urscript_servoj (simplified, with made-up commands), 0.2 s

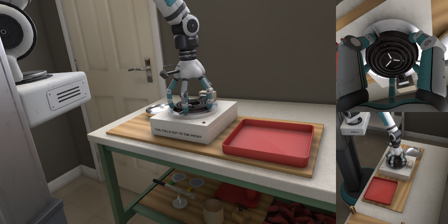R joints 38 32 113 0 35 -34, 444 -299 969, 0 0 -100, 100 -7 0, 120, tips 0 -68 147, 67 -21 147, 40 54 147, -40 55 147, -65 -22 147. Torso joints 782. Base. Camera -338 -517 1211, 88 35 -31, 33 -94 -12
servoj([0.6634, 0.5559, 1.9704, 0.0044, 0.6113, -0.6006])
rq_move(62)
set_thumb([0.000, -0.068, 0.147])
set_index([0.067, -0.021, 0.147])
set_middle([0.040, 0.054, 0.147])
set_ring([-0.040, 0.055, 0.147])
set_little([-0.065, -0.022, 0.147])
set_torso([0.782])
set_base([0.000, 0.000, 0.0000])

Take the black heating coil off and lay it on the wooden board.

servoj([0.6695, 0.5393, 1.9941, 0.0055, 0.6031, -0.6078])
rq_move(86)
set_thumb([0.000, -0.040, 0.144])
set_index([0.024, -0.007, 0.140])
set_middle([0.014, 0.020, 0.140])
set_ring([-0.014, 0.019, 0.140])
set_little([-0.023, -0.007, 0.140])
